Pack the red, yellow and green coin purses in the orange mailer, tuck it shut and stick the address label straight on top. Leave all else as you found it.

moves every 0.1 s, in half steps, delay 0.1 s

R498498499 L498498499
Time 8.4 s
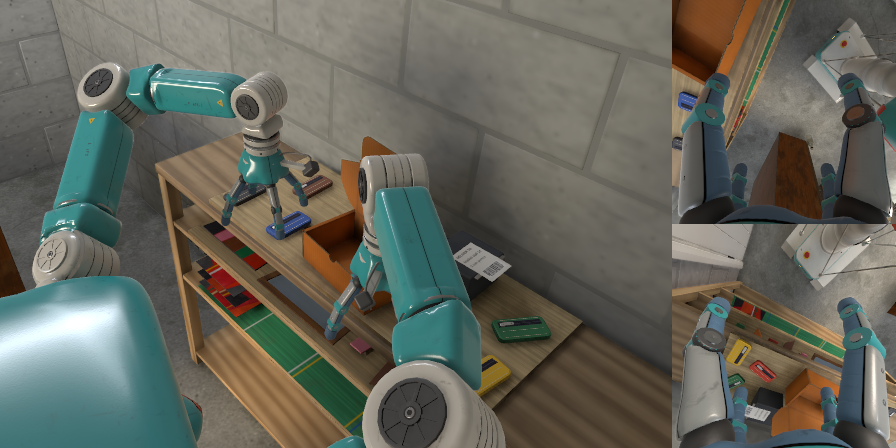C537 R519647390499600500458499591126t500427623i572500623m500572623r428500623e522607319 L473653461501600500542500409126t500573623i573500623m500427623r427500623e407614487

B500500502
B500500508
B501500518
B501500528
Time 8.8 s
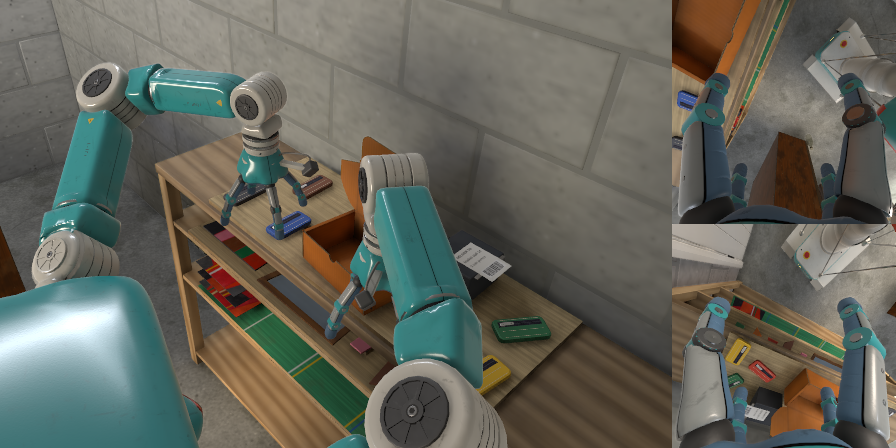C537 R519647392499600500456499590126t500427623i572500623m500572623r428500623e523607321 L471654462500600500544500410126t500573623i573500623m500427623r427500623e404614486

R496496502 L494496501 B501501535
B501503542
B502504548
B502505555
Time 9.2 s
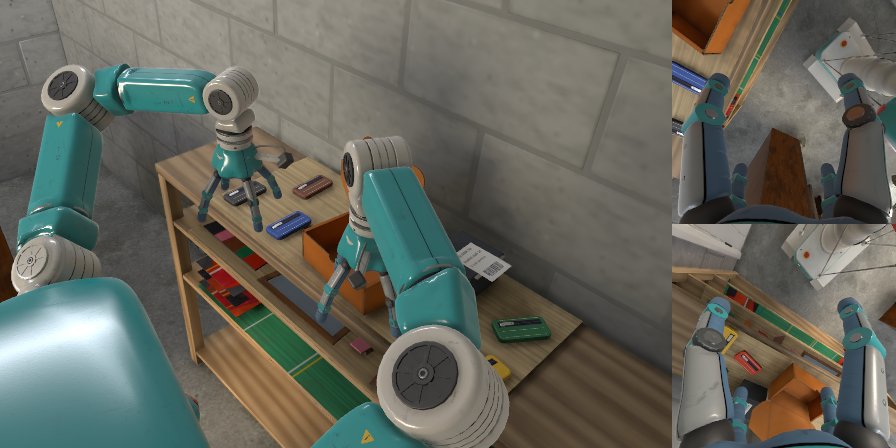C537 R514647403499600500446499584126t500427623i572500623m500572623r428500623e527607333 L457653466501600500555500416126t500573623i573500623m500427623r427500623e388614482

B502507560
B503509564
R499498502 L499498502 B503511567
B502513568
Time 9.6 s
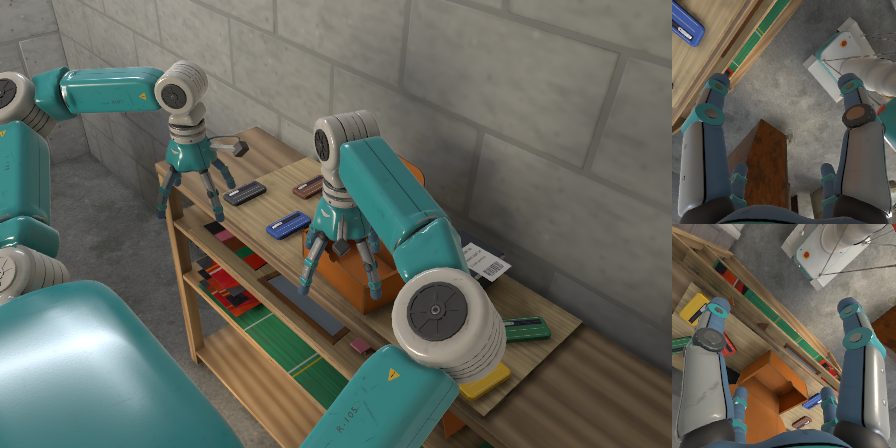C537 R505647418499600500431499573126t500427623i572500623m500572623r428500623e530607348 L438653470501600500569500428126t500573623i573500623m500427623r427500623e370614475

B502516571
B503519575
B503521576
B503524574
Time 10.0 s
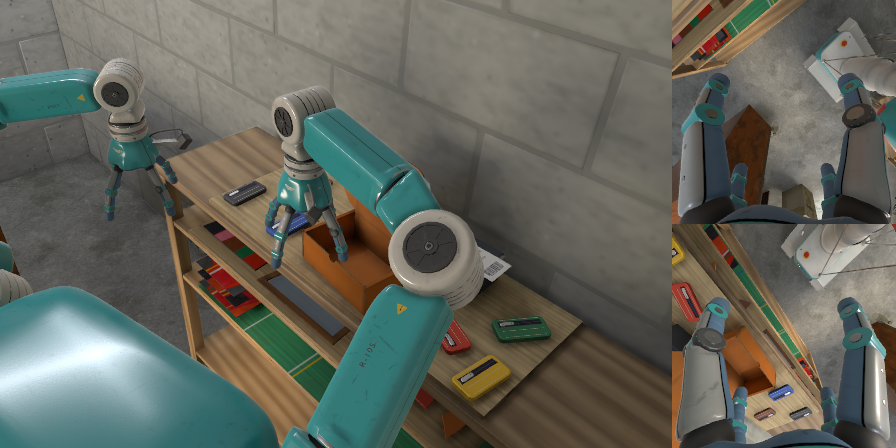C537 R490647435499600500416499555126t500427623i572500623m500572623r428500623e531607372 L413653470500600500584500446126t500573623i573500623m500427623r427500623e346614459

B504527574
L498498499 B505529574
B507532572
R498498499 B508534565
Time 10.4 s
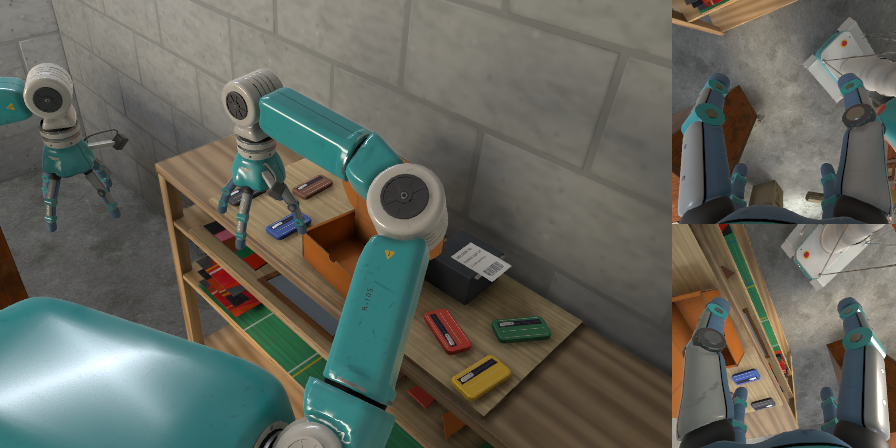C537 R467647449499600500404499529126t500427623i572500623m500572623r428500623e522607404 L383653461500600501596500471126t500573623i573500623m500427623r427500623e320614428

B508537552
L502498501 B507539543
B507541536
B506543529
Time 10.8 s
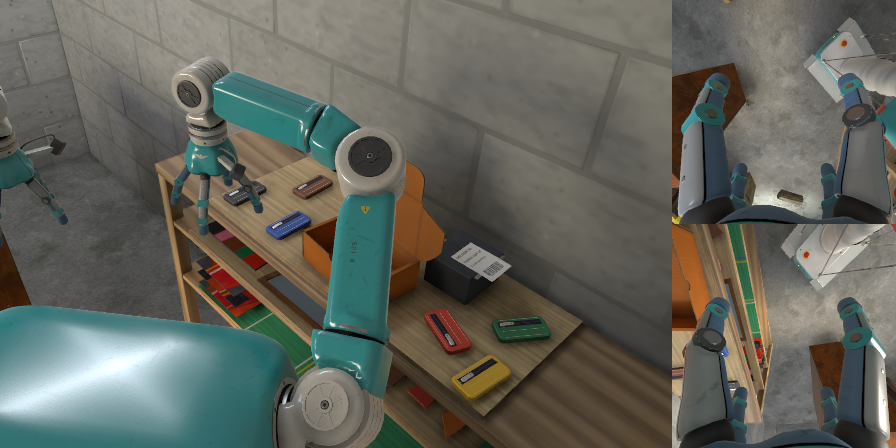C537 R449647457499600500400499510126t500427623i572500623m500572623r428500623e512607424 L365653452500600501600500491126t500573623i573500623m500427623r427500623e309614408

B505544522
B504546515
B503547509
B502548504
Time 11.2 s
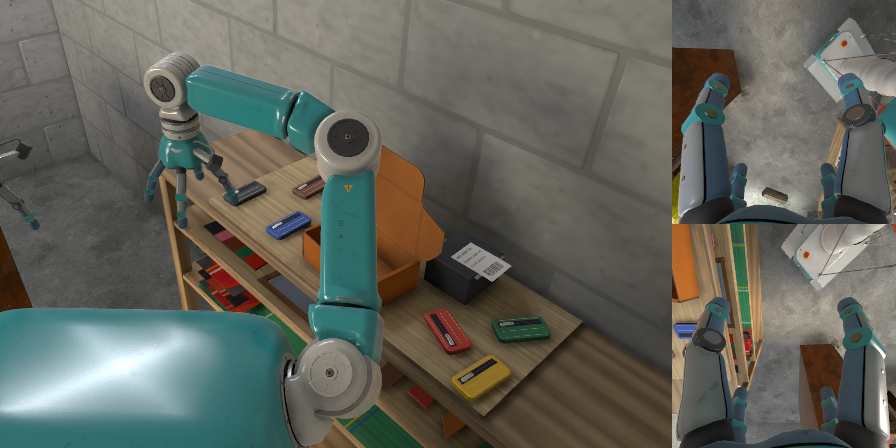C537 R441647460500600499400500500126t500427623i572500623m500572623r428500623e507607433 L357654448500600500600500500126t500573623i573500623m500427623r427500623e306614398

R503496497 L503496497 B501549502
B503549499
B513549498
B528549488
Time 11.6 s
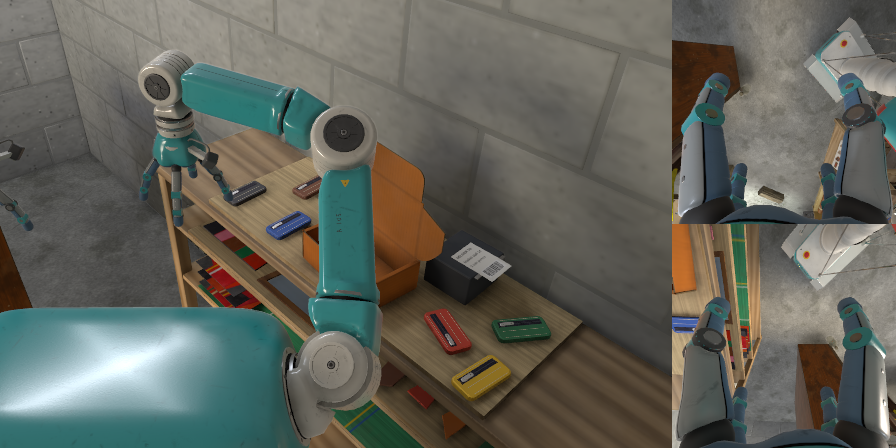C537 R437646462499600500400499497126t500427623i572500623m500572623r428500623e504607438 L354653446500600501600500504126t500573623i573500623m500427623r427500623e305614397

B541548481
B549547479
L500498503 B550546479
B545546478
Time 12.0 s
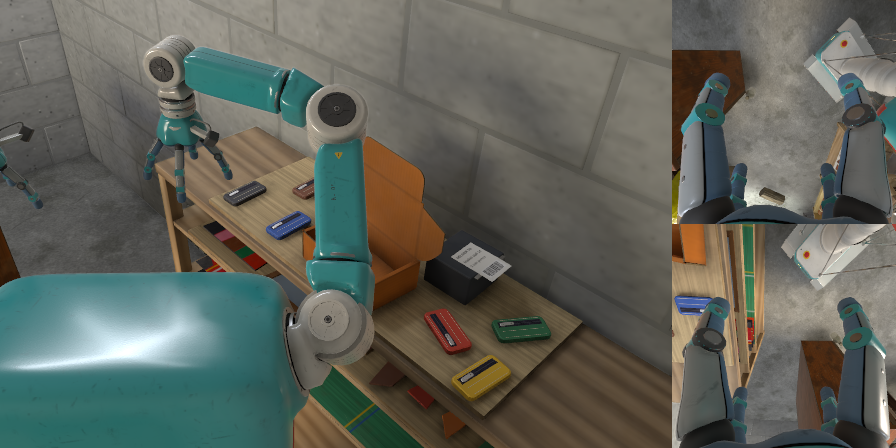C537 R436647481499600499400499496126t500427623i572500623m500572623r428500623e503607453 L353654465500600500600500504126t500573623i573500623m500427623r427500623e304614410

B534545477
R502496494 B519545477
B508545474
B503545466
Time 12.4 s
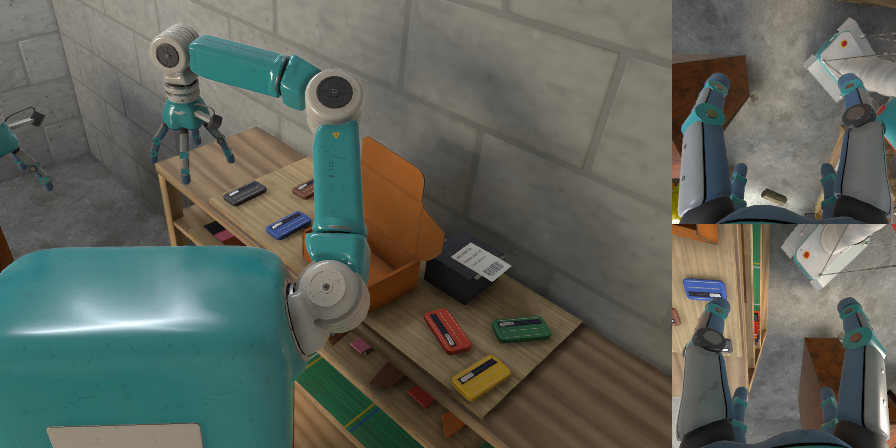C537 R435647493500600499400500496126t500427623i572500623m500572623r428500623e502607468 L352654477500600500600500505126t500573623i573500623m500427623r427500623e303614424

B503544461
B503543464
L497498500 B505542452
B506541440
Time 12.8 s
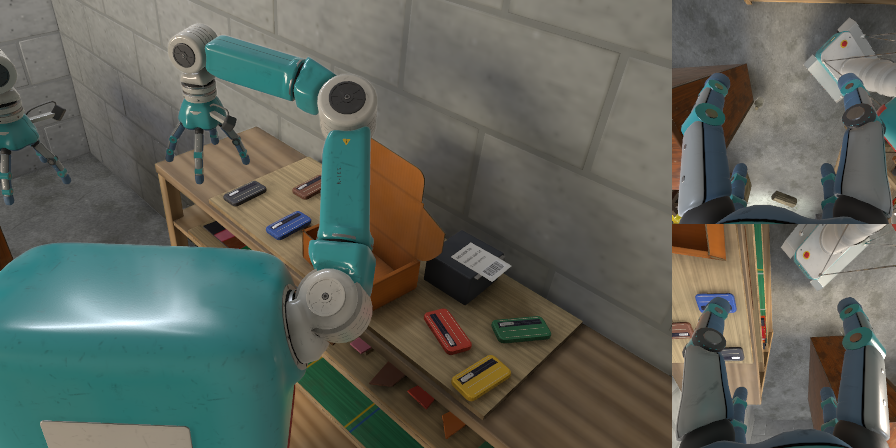C537 R445647493500600500400500506126t500427623i572500623m500572623r428500623e509607462 L361654486500600500600500494126t500573623i573500623m500427623r427500623e307614440

R504498498 B507539428
R503498500 L502498501 B508538416
B508535411
L503498500 B509533406
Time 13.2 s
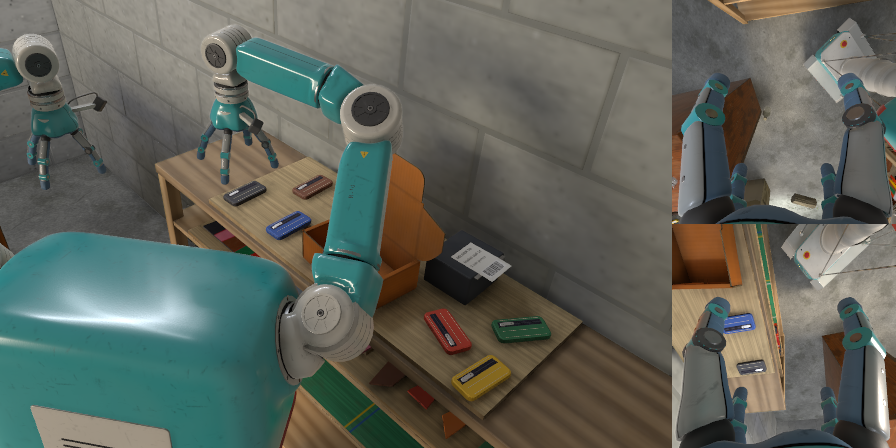C537 R462647492499600500403500524126t500427623i572500623m500572623r428500623e520607450 L379653500500600501597500476126t500573623i573500623m500427623r427500623e317614465

B510530407
R500498500 B511527406
B512525401
B512522402
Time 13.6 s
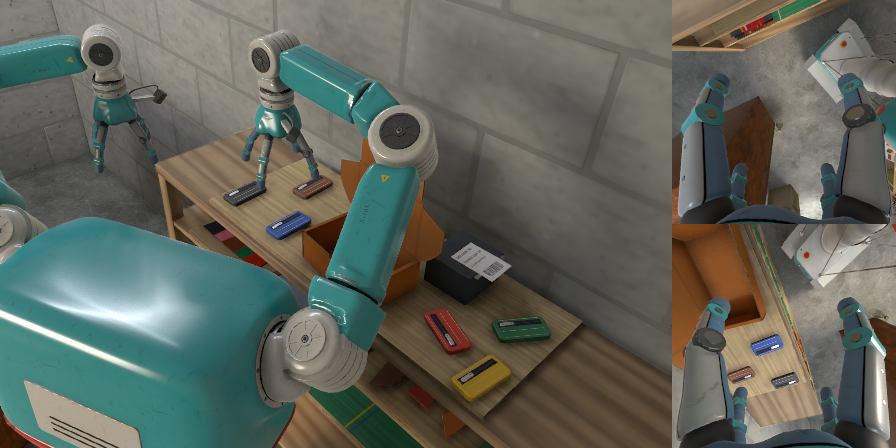C537 R481647487499600500410500543126t500427623i572500623m500572623r428500623e528607437 L400653512501600500591500457126t500573623i573500623m500427623r427500623e330614485

R501498498 B512519407
B513516414
B513514422
B512512427
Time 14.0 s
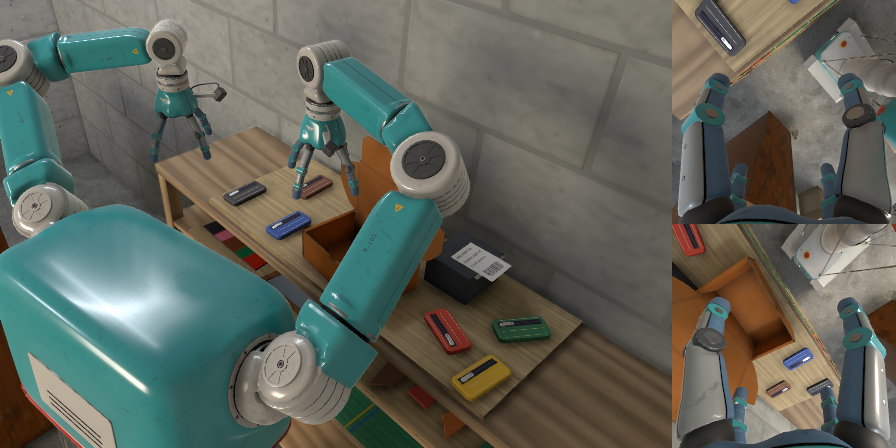C537 R500647477499600500422499562126t500427623i572500623m500572623r428500623e535607417 L427653520500600500579500438126t500573623i573500623m500427623r427500623e354614511

B511510436
B510507448
R499498502 B508506459
L497498500 B507504471
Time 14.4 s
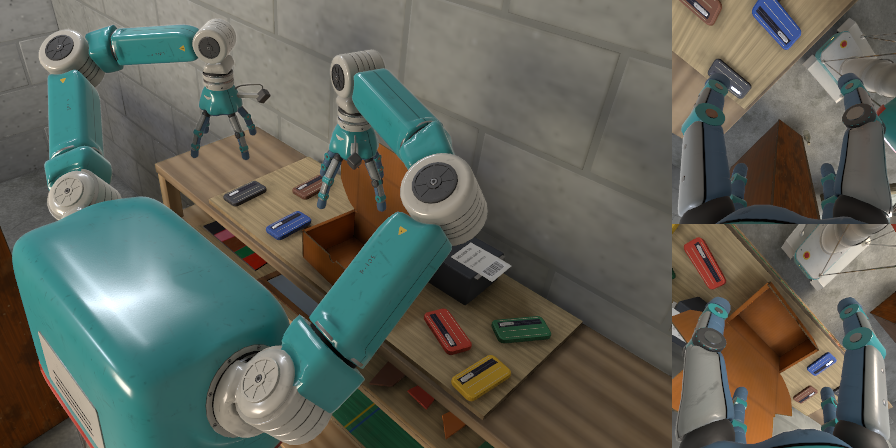C537 R514647468499600500434499575126t500427623i572500623m500572623r428500623e537607401 L449653522500600500567500425126t500573623i573500623m500427623r427500623e378614528

B505503483
R496496499
L495496496
hold
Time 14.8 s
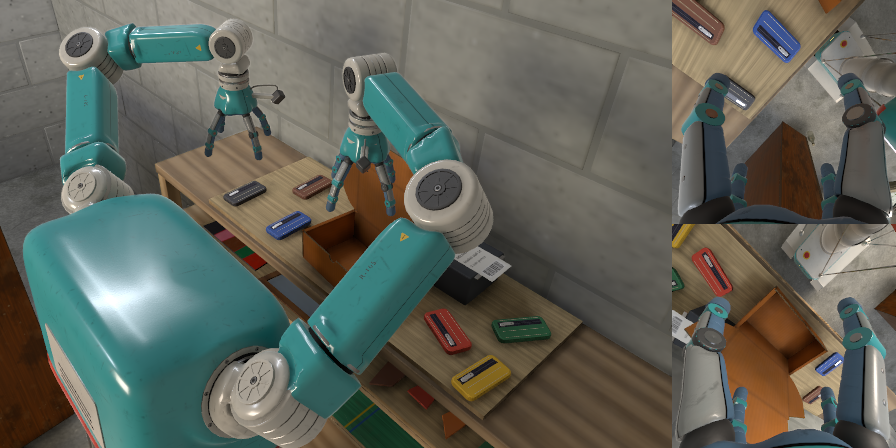C537 R516647467499600500436499577126t500427623i572500623m500572623r428500623e538607399 L453653523500600500564500423126t500573623i573500623m500427623r427500623e382614530

hold
hold
hold
hold
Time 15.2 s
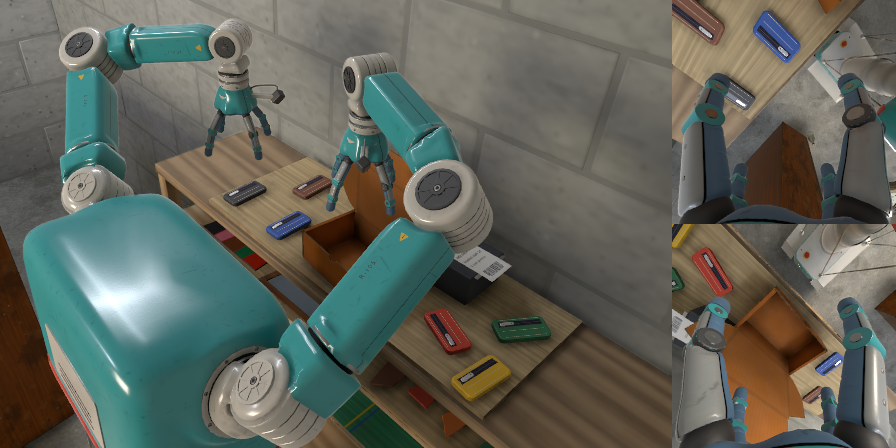C537 R516647467499600500436499577126t500427623i572500623m500572623r428500623e538607399 L453653523500600500564500423126t500573623i573500623m500427623r427500623e382614531

B500500500
R502498501501502498500
R508498506505504497500
R514498511511508493500
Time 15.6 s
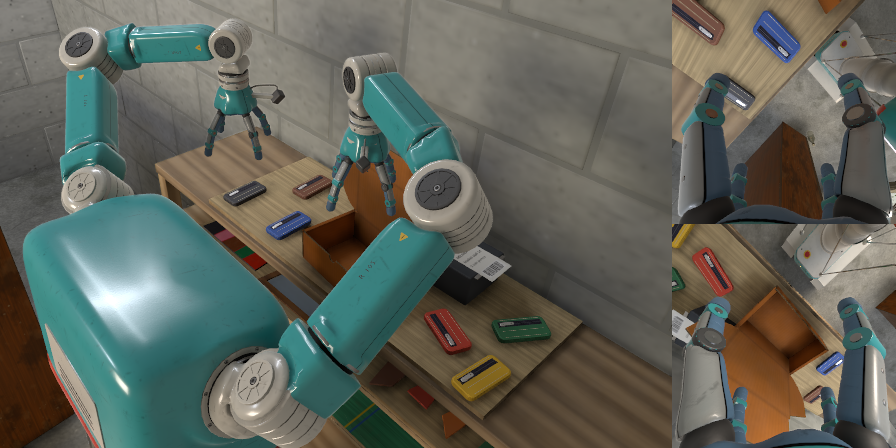C537 R517647467500600501437499578126t500427623i572500623m500572623r428500623e538607399 L453653523500600500564500423126t500573623i573500623m500427623r427500623e382614531

R521498515516510493500
R528496520522512489500
R534496525524514486500
R539490529530516485500
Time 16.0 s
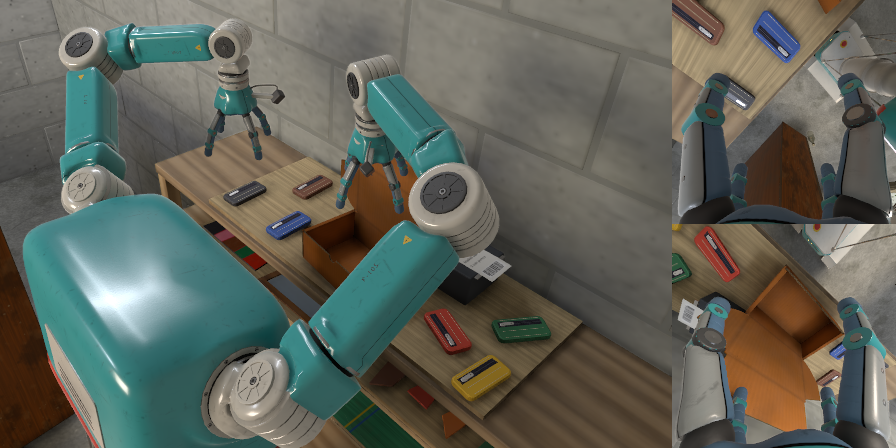C537 R524647472509598516444492583126t500427623i572500623m500572623r428500623e540606396 L453653523500600500564500423126t500573623i573500623m500427623r427500623e382614531

R543486532535518485500
R549480535539518483500
R551472536542516483500
R552464537548512482500
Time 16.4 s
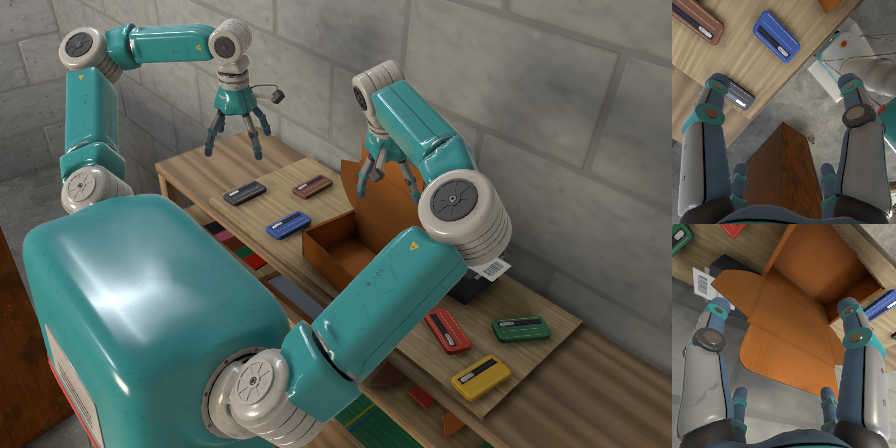C537 R535643481525588541453474584126t500427623i572500623m500572623r428500623e542606390 L453653523500600500564500423126t500573623i573500623m500427623r427500623e382614531

R548456536552510483500
R542448534555506483500
R533440529557500484500
R524432524558492485500e518502458
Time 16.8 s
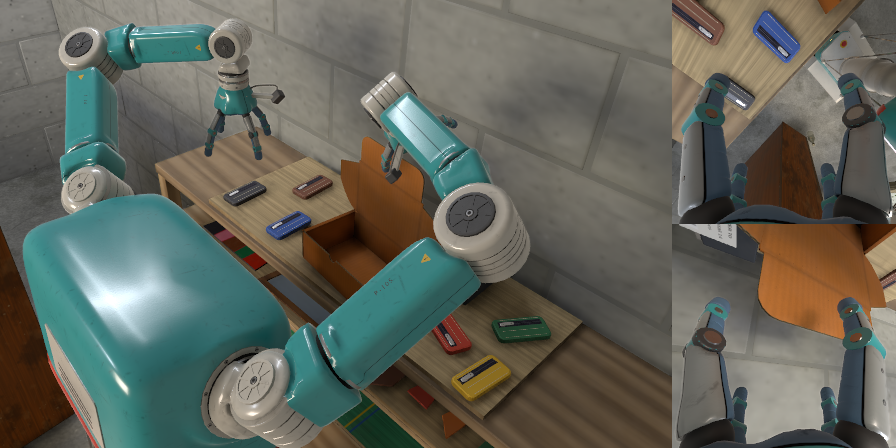C537 R544633488536565566453452574126t500427623i572500623m500572623r428500623e545606385 L453653523500600500564500423126t500573623i573500623m500427623r427500623e382614531

R512428517557484487500e515500456
R494428511554478487500e515502456
R477430502551470487500e515506456
R464438491544462487500e515508456
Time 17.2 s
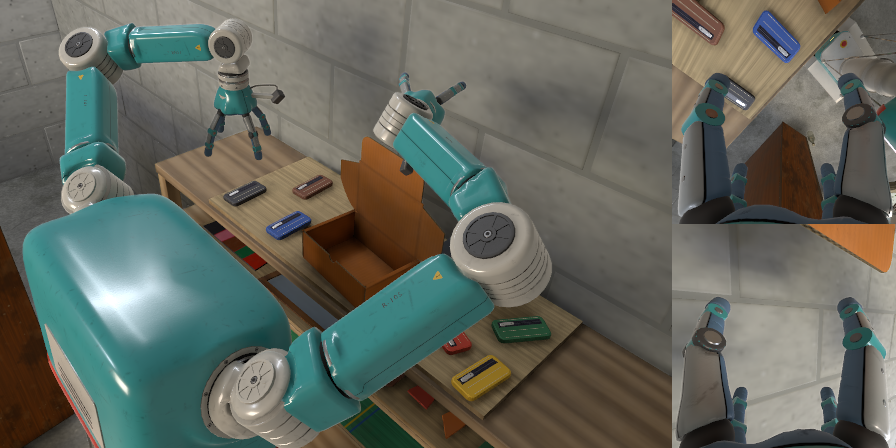C537 R544616492528524593437432537126t500427623i572500623m500572623r428500623e550607373 L453653523500600500564500423126t500573623i573500623m500427623r427500623e382614531

R450450480537456486500e516512454
R436466468530452485500e515512453
R425484460521446486500e512512456
R422504450511444483500e511514458
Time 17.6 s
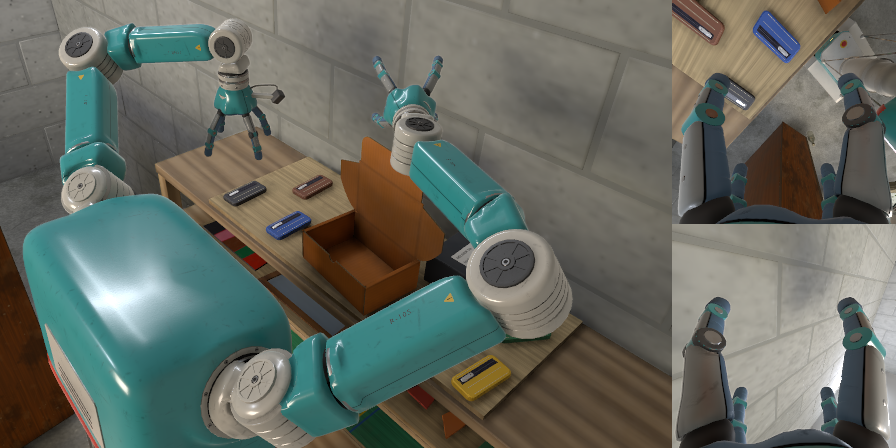C537 R532608488499502600425434501126t500427623i572500623m500572623r428500623e552608366 L453653523500600500564500423126t500573623i573500623m500427623r427500623e382614531

R424526441501444480500e511516458
R432546435490446477500e510516459
R446564430480448474500e509516464
R465578428471454472500e508518468
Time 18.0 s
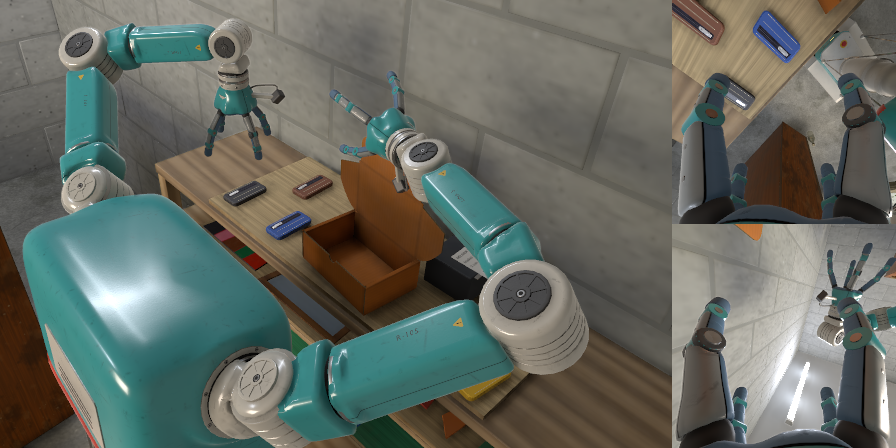C537 R515618473456511589422446468126t500427623i572500623m500572623r428500623e555612354 L453653523501600500564500423126t500573623i573500623m500427623r427500623e382614531

R488588432465464470500e507518472
R510590436462472467500e508518478
R531590440460478467500e508518483
R551586443458486466500e507518488
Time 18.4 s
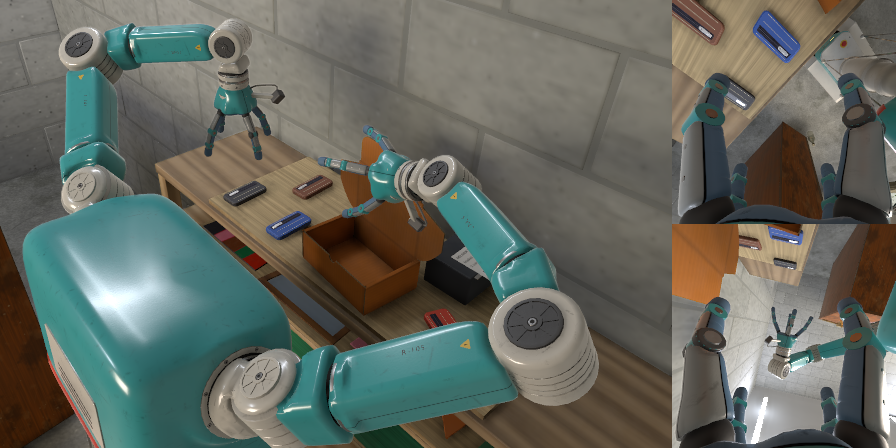C537 R516639458444546569418454465126t500427623i572500623m500572623r428500623e556616349 L453653523501600500564500423126t500573623i573500623m500427623r427500623e382614531

R566580448458494466500e508518491
R577572446457500468500e508518493
R582566446458506469500e507516495
R587558447460510470500e505514497
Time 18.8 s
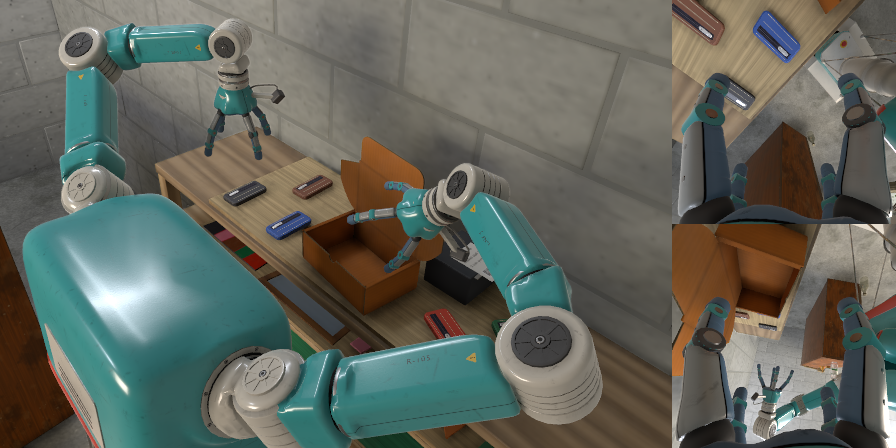C537 R533657445458577549409465477126t500427623i572500623m500572623r428500623e558620347 L453653523501600500564500423126t500573623i573500623m500427623r427500623e382614531

R588550445459512472500e505514497
R584540444462514474500e506514499
R578532445465516477500e505514497
R572524445468518476500e504512498
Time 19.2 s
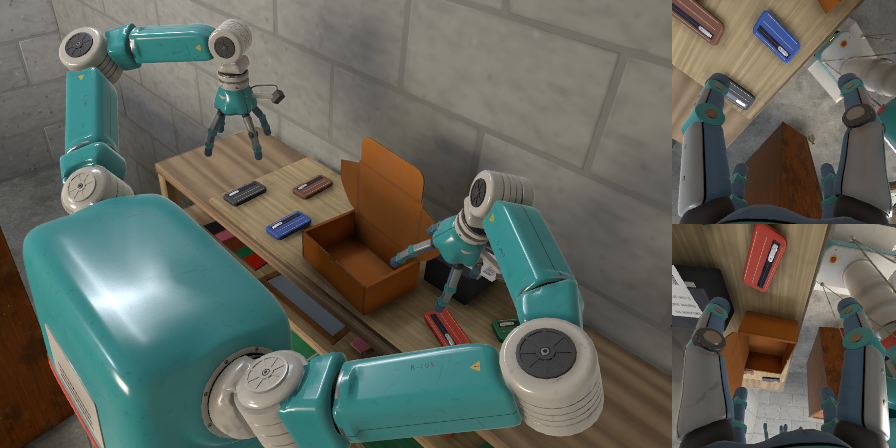C537 R552667433478594527402479495126t500427623i572500623m500572623r428500623e559623346 L453653523501600500564500423126t500573623i573500623m500427623r427500623e382614531

R564518449471518479500e504510498
R558512454473516483500e504510498
R550508458479514485500e503508500
R539506465482514488500e501506498
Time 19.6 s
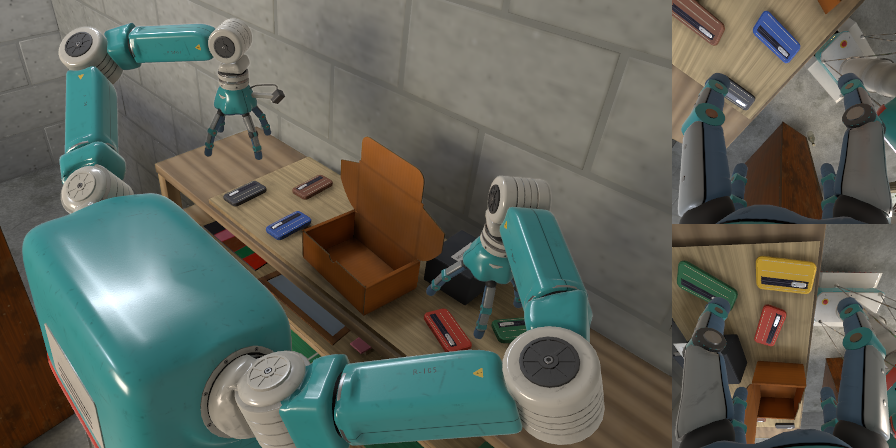C537 R565671422494599509401493510126t500427623i572500623m500572623r428500623e560626345 L453653523500600500564500423126t500573623i573500623m500427623r427500623e382614531

R530502470485512490500e501504498
R520500478488508493500
R513500487494504495500
R505498494497502497500
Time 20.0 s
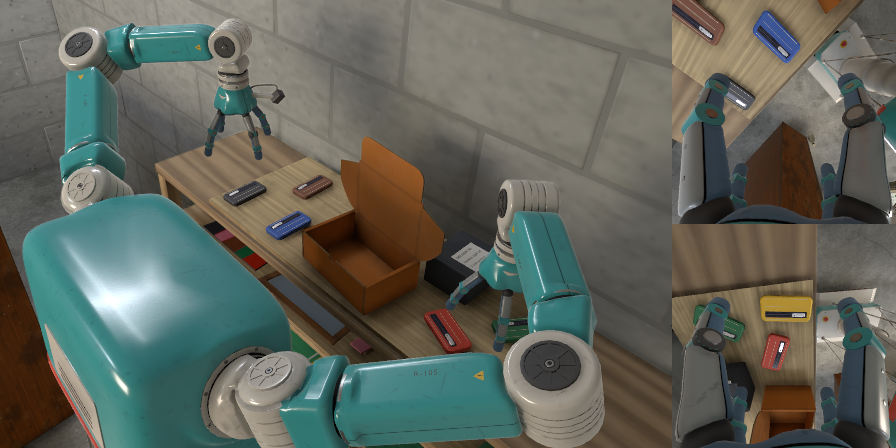C537 R570671417499600501402499517126t500427623i572500623m500572623r428500623e560626345 L453653523501600500564500423126t500573623i573500623m500427623r427500623e382614531

hold
hold
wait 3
R496496499
hold
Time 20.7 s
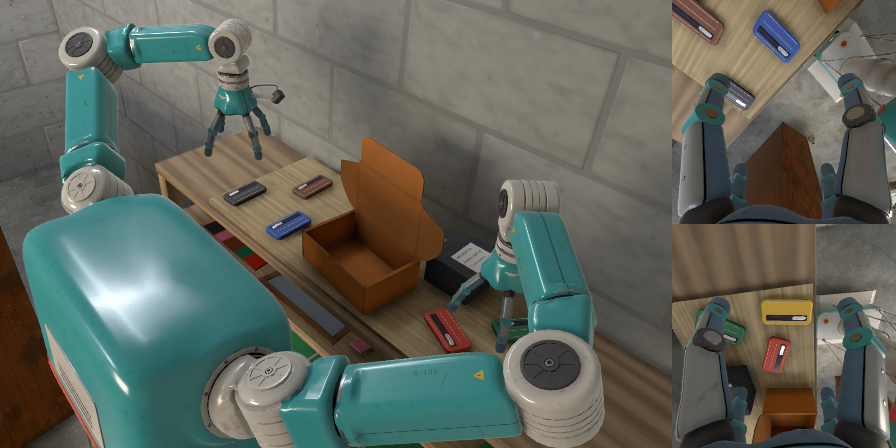C537 R571671416500600500402500518126t500427623i572500623m500572623r428500623e560626345 L453653523500600500564500423126t500573623i573500623m500427623r427500623e382614531

hold
hold
R500508497t500508500i492500500m500492500r508500500 L514498501498494499500t500492500i491500500m500509500r509500500
R500524497t500512500i488500500m500488500r512500500 L532502502496488499500t500488500i488500500m500512500r512500500
R501550498t500511500i489500500m500489500r511500500 L557504505493480499500t500489500i489500500m500511500r511500500
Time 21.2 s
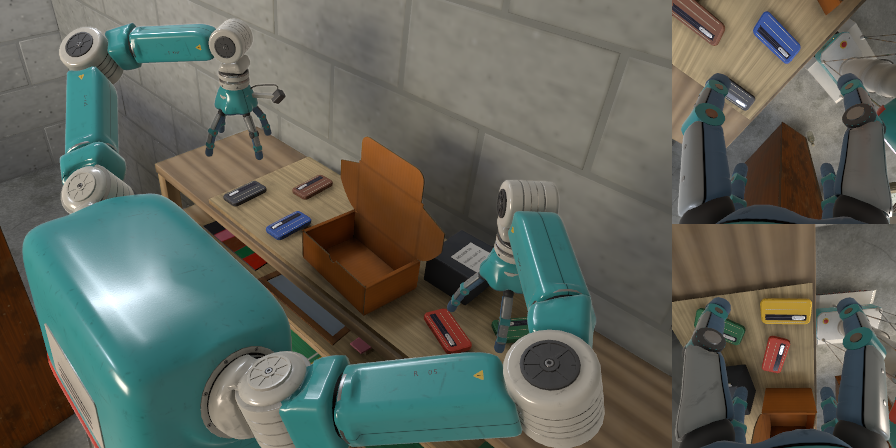C537 R570673416500600500402500518122t500432624i568500624m500568624r432500624e560627345 L455653523501600499567499426122t500568624i567500624m500433624r433500624e385613531

R500568500t500508499i492500499m500492499r508500499 L575506509493472499500t500491499i490500499m500510499r510500499
R500576500t500502501i493500501m500493501r507500501 L585508510493468497500t500494500i489500500m500511500r511500500
R500574500t500496500i499500500m500499500r501500500 L585508510493468497500t500495500i489500500m500511500r511500500
R498556499t500499500i499500500m500499500r501500500 L585506510490468497500t500495500i488500500m500512500r512500500e575498496
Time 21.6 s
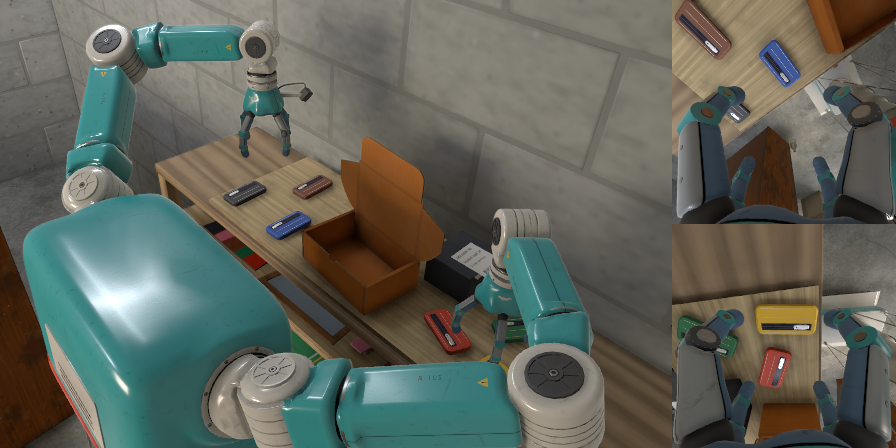C537 R571688416500600500402500518102t500441624i557500624m500557624r443500624e562633344 L472655525503600493581494441097t500556623i554500623m500446623r446500623e401612532

R500534497t500503499r500500499 L585506510490468497500t500493500i488500500m500512500r512500500e574496491
R500514497t500505500i494500500m500494500r506500500 L585506510493468497500t500492500i488500500m500512500r512500500e573502489
Rt500515500i479500499m500479499r521500499 L585508510493468497500t500492500i488500500m500512500r512500500
Rt500501500i501500500m500501500r498500500 L585508510493468497500t500492500i488500500m500512500r512500500
